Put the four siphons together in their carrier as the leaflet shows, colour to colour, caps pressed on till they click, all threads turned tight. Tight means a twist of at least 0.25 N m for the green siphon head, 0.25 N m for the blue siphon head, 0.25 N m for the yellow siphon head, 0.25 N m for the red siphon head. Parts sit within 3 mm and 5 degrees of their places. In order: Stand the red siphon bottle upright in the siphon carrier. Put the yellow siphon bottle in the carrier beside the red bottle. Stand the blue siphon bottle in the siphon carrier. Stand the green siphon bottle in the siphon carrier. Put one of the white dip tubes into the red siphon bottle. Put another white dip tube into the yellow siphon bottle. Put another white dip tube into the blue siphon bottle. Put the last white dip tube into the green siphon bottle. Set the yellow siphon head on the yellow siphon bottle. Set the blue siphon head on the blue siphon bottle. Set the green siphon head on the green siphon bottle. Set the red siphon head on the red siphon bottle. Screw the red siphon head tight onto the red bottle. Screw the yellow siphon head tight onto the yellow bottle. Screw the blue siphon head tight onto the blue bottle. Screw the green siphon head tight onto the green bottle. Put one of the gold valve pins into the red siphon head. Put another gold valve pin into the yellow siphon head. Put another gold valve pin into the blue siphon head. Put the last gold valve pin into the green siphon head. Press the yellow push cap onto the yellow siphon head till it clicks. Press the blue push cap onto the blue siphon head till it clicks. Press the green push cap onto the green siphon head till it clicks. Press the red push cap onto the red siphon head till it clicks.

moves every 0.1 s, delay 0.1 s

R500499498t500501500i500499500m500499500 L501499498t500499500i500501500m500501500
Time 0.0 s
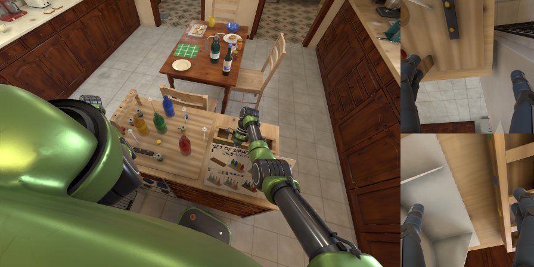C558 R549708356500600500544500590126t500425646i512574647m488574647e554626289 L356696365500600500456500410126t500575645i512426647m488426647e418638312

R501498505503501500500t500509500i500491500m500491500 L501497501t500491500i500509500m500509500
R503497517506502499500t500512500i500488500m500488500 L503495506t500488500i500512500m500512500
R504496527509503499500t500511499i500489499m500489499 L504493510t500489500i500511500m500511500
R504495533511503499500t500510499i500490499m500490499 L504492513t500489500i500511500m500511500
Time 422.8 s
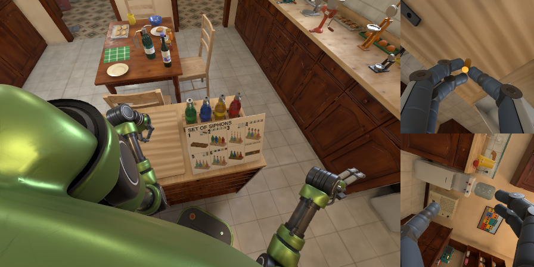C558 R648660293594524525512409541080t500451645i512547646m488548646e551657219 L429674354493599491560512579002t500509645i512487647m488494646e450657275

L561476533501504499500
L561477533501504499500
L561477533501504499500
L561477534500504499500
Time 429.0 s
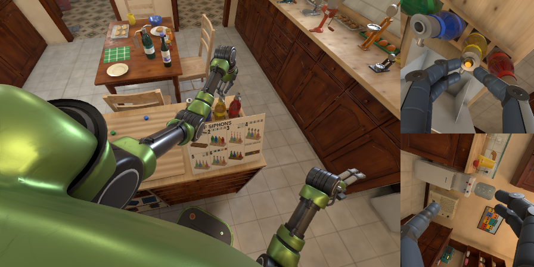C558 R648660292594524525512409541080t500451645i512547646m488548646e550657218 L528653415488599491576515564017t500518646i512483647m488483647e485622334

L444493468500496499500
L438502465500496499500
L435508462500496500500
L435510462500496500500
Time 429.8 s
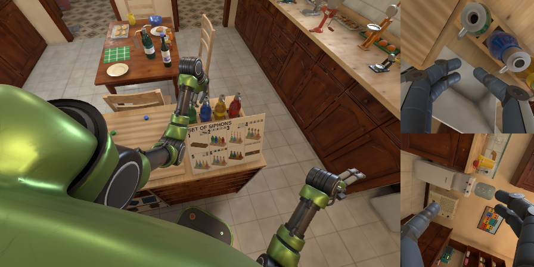C558 R648660293594524525512409541080t500451645i512547646m488548646e550657218 L491655394491599491570513570017t500518646i512483647m488483647e466642318

L436516463500495500500
L436518463500495501500
L437520463500496501500
L438521463500496501500
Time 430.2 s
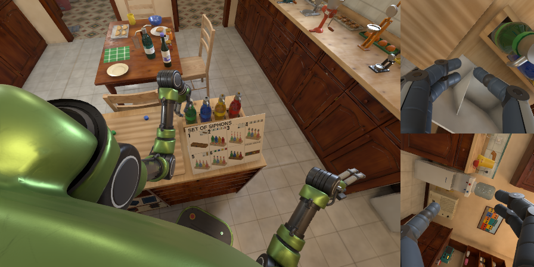C558 R648660293594524525512409541080t500451645i512547646m488548646e551657218 L470660382492599490566513574017t500518646i512483647m488483647e457650305

L438521464500496500500
L438521464500496500500
L437521464500496500500
L438521463500496500500
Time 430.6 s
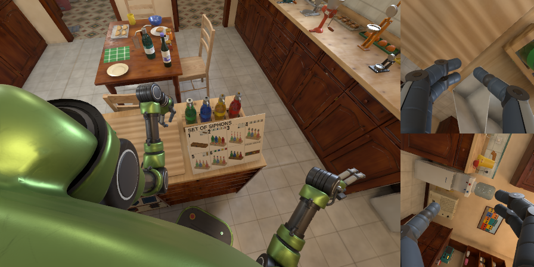C558 R648660293594524525512409541080t500451645i512547646m488548646e551657219 L450667371492599490563512577017t500518646i512483647m488483647e451655291

L438520463500496500500
L438520463500496500500
L438521464500495501500
L438521464500496501500
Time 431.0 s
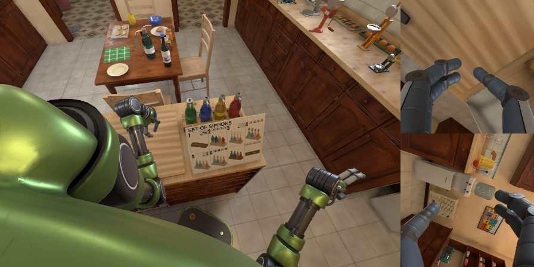C558 R648660293594524525512409541080t500451645i512547646m488548646e551657219 L430674360493599490559512580017t500518646i512483647m488483647e449657280

L438521464500496501500
L438521464500496500500
L438521463500496500500
L438521463500496500500
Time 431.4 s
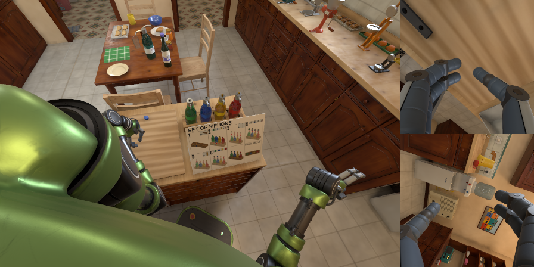C558 R648660293594524525512409541080t500451645i512547646m488548646e551657219 L410681348494599490556511582017t500518646i512483647m488483647e449657274

L438521463500496501500
L437521464500495501500
L438521464500495501500
L438521464500496500500
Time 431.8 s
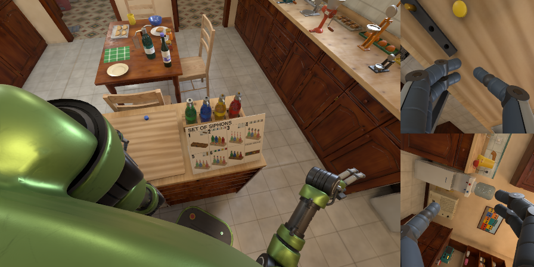C558 R648660293594524525512409541080t500451645i512547646m488548646e551657219 L390688337495599490551511585017t500518646i512483647m488483647e447657274

L437521463500496500500
L438521463500496500500
L441520466500496501500
L447519469500496501500
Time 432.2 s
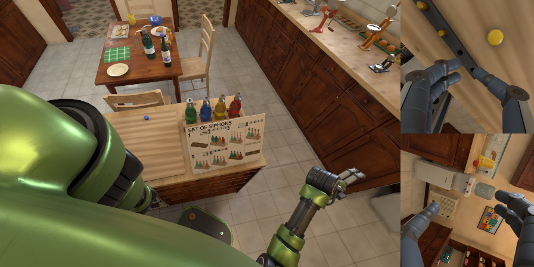C558 R648660293594524525512409541080t500451645i512547646m488548646e551657219 L370695325496599490547510587017t500518646i512483647m488483647e440656276

L461522477
L476523484
L489518492
hold
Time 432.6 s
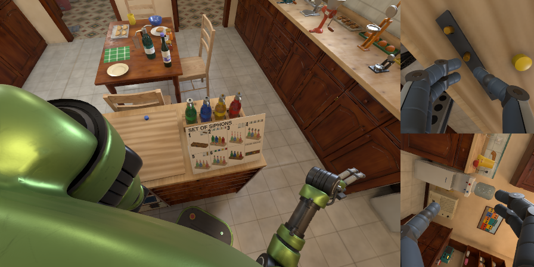C558 R648660293594524525512409541080t500451645i512547646m488548646e551657219 L358703319496599490545511589017t500518646i512483647m488483647e432655277

L499503498
hold
hold
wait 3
L501499500
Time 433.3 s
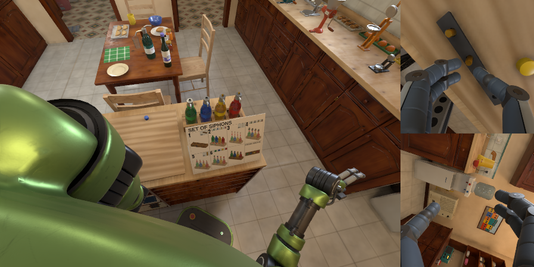C558 R648660293594524525512409541080t500451645i512547646m488548646e551657219 L357704318495599490545511589017t500518646i512483647m488483647e432655277

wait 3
L501503499
L501508498
L501513498
L501515498
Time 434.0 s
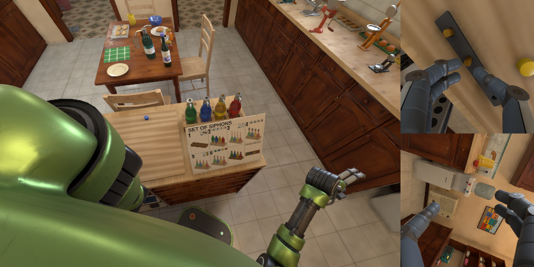C558 R648660293594524525512409541080t500451645i512547646m488548646e551657219 L357706318495599490545511589017t500518646i512483647m488483647e432655277

L501514499
L500510499
L500506499
hold
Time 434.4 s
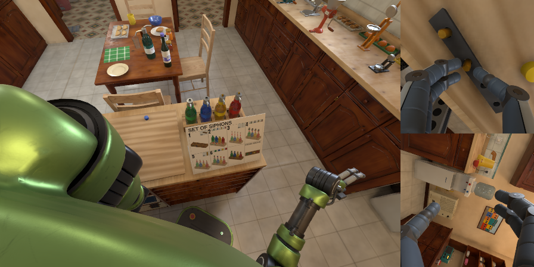C558 R648660293594524525512409541080t500451645i512547646m488548646e551657219 L357710318495599490545511589017t500518646i512483647m488483647e432655277

hold
hold
Lt500496500i500505500m500504500
Lt500495500i500506500m500505500
Lt500495500i500506500m500505500
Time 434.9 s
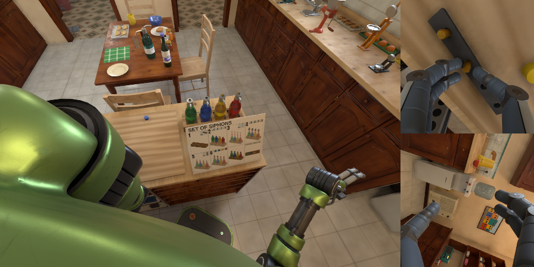C558 R648660293594524525512409541080t500451645i512547646m488548646e551657219 L357711318495599490545511589014t500516646i512485647m488485647e432655277

Lt500495500i500506500m500505500
Lt500495500i500506500m500505500
Lt500500499i500501499m500505500
Lm500505500
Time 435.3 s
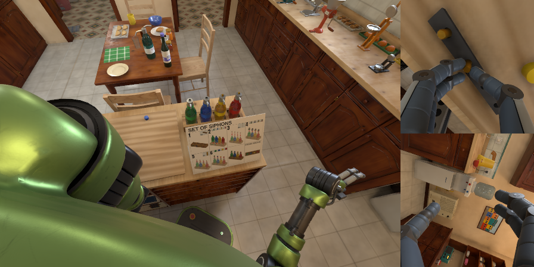C558 R648660293594524525512409541080t500451645i512547646m488548646e551657219 L357710318495599490545511589005t500512646i512489648m488491647e432655277

Lt500496498i500506498m500501499
L500497499t500493498i500507498m500502498
L500486499
L502473500i500507498
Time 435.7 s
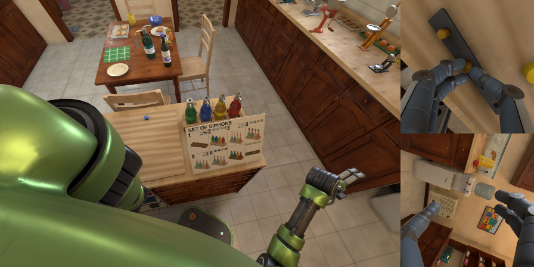C558 R648660293594524525512409541080t500451645i512547646m488548646e551657219 L357710318495599490545511589002t500511645i512489648m488494645e432655277

L511459505500501500500t500496499i500506498m500499500
L523452512500502500500m500499501
L537454521500503500500
L548460528500503500500
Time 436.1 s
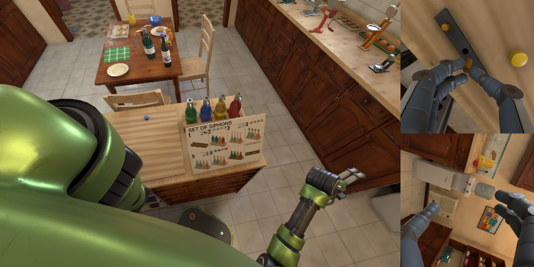C558 R648660293594524525512409541080t500451645i512547646m488548646e551657219 L361698321495599490546511588002t500511645i512489648m488494646e434655277

L556467532500503500500
L560471533500503500500
L561474534500504499500i500507498
L561475535501504499500i500508497
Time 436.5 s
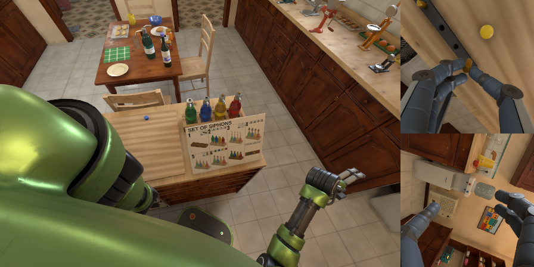C558 R648660293594524525512410541080t500451645i512547646m488548646e551657219 L379687331494599490549512586002t500511645i512489648m488494646e441656276

L561476535501504499500m500501499
L561475535501503499500
L561475535500504499500
L561475535500504499500
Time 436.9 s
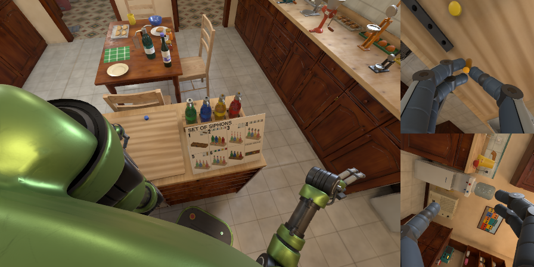C558 R648660293594524525512409541080t500451645i512547646m488548646e551657219 L398679343494599491553511584002t500511646i512489648m488495645e446657276

L561475535
L561476535501503499500
L561475535501504499500
L561475535501504499500
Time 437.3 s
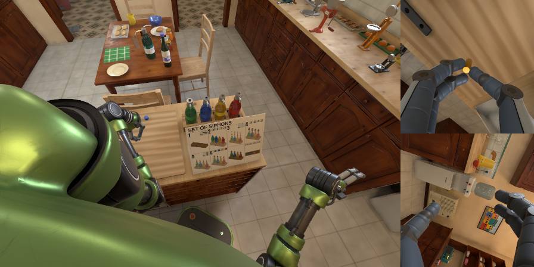C558 R648660293594524525512409541080t500451645i512547646m488548646e551657219 L418672355493599490556512582002t500511646i512489648m488495645e447657279

L561475535501504500500
L561475535501504500500
L561475535500504499500i500507498m500499501
L561475535500504499500
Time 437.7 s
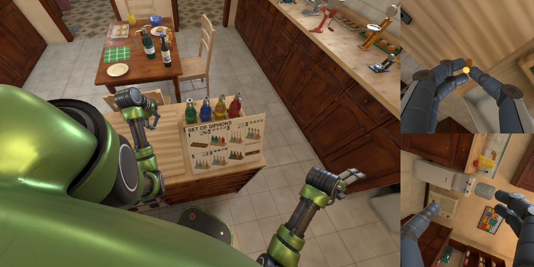C558 R648660293594524525512409541080t500451645i512547646m488548646e551657219 L437664367493599491560512579002t500511646i512489648m488495645e447655287

L561475535500503499500
L561475535501503499500t500497499i500507497
L561475535501503499500
L561475535501504500500
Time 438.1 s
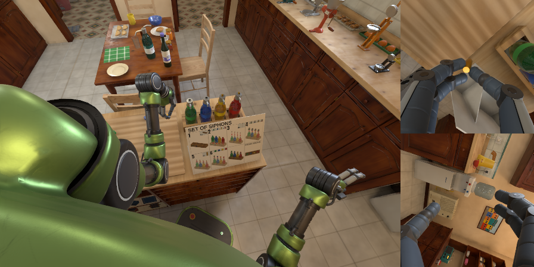C558 R648660293594524525512410541080t500451645i512547646m488548646e551657219 L457656379493599491563511577002t500511646i512489648m488494646e451652300

L562475535500504500500
L562476535500504500500
L562478535500504499500
L562479535501504499500
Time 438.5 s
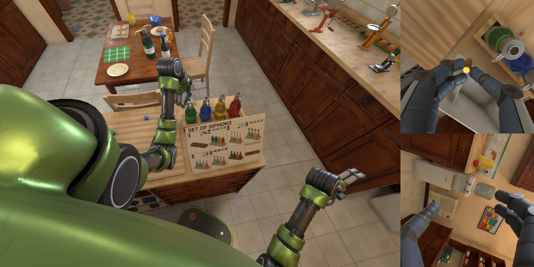C558 R648660293594524525512409541080t500451645i512547646m488548646e551657218 L477649391492599491566512574002t500511646i512489648m488494646e458646314

L562481535501504499500
L562484535
L558491533501503500500
L551500529501503500500t500495498i500507497
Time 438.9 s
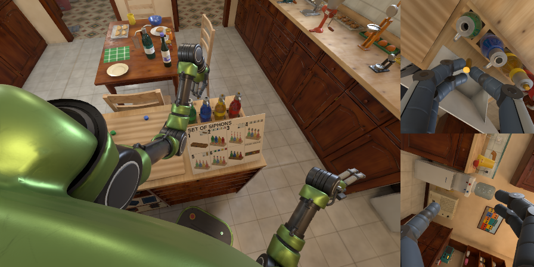C558 R648660293594524525512409541080t500451645i512547646m488548646e550657218 L497643402492599491569512572002t500511646i512489648m488494646e468637325

L535512519m500501499
L518520510
L506519503
Lt500497499m500499500
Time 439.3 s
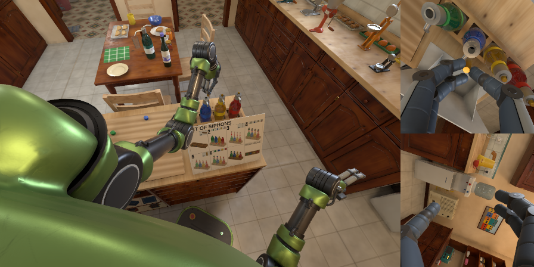C558 R648660292594524525512410541080t500451645i512547646m488548646e550657218 L507647409492599492570512570002t500511646i512489648m488495645e474631330

hold
hold
hold
hold
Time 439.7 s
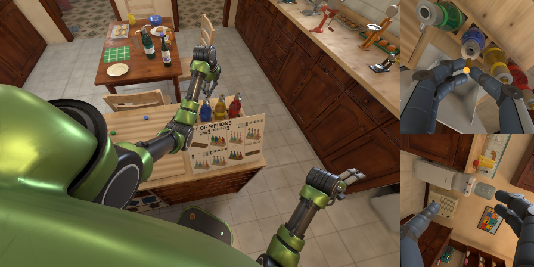C558 R648660292594524525512409541080t500451645i512547646m488548646e550657218 L508649409492599492570511570002t500511646i512489648m488494645e474632329

L495499503499500500500
L492499506498500500500
L492502506
L495506504
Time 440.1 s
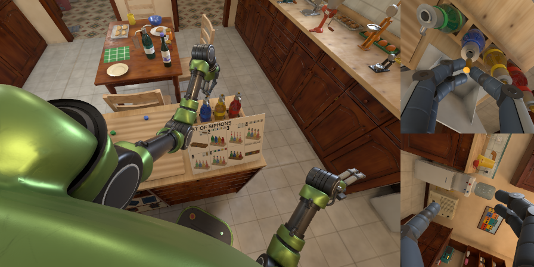C558 R648660293594524525512409541080t500451645i512547646m488548646e550657218 L506649410492599491570512570002t500511646i512489648m488494645e473631330

L498511501
L499514499
L500516498
L500517498
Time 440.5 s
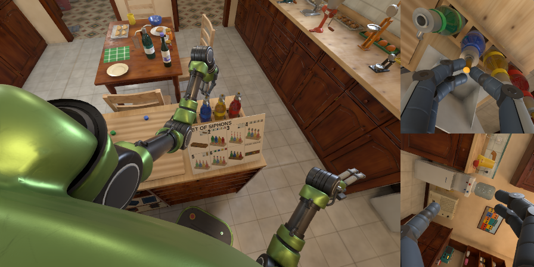C558 R648660292594524525512409541080t500451645i512547646m488548646e550657218 L506653411492599490570513570002t500511646i512489648m488494645e473631330

L500514499
L499510499
hold
hold
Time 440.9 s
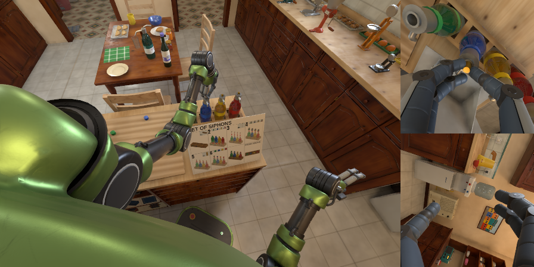C558 R648660292594524525512409541080t500451645i512547646m488548646e550657218 L506657411492599490570513570002t500511646i512489648m488494645e472633329

L500500499
hold
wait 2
Lt500498499i500503499
Lt500501500i500501500
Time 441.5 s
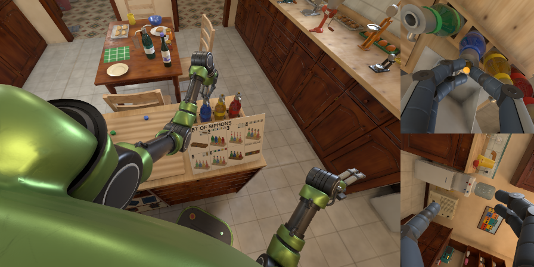C558 R648660293594524525512409541080t500451645i512547646m488548646e550657218 L506658411492599490570513570002t500511646i512489648m488494645e472633328

Lt500502500i500499500m500498500
Lt500503500i500497500m500497500
Lt500503499i500496499m500495500
Lt500505500i500494500m500493501
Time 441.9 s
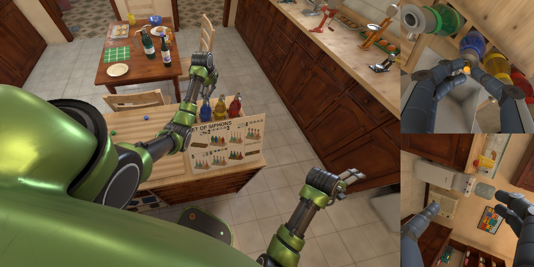C558 R648660293594524525512409541080t500451645i512547646m488548646e550657218 L506658411492599490570513570007t500514646i512487648m488492645e472633328

Lt500504500i500496499m500493501
hold
Lm500497501
hold
L499492499m500499500
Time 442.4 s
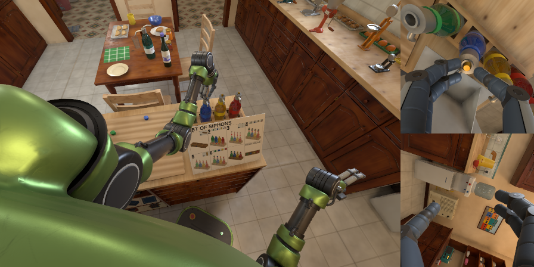C558 R648660293594524525512409541080t500451645i512547646m488548646e550657218 L506658411492599490570512570017t500518646i512483647m488485646e472633328

L499480499501500501500m500499500
L492470494
L479467486
L463475477500499500500
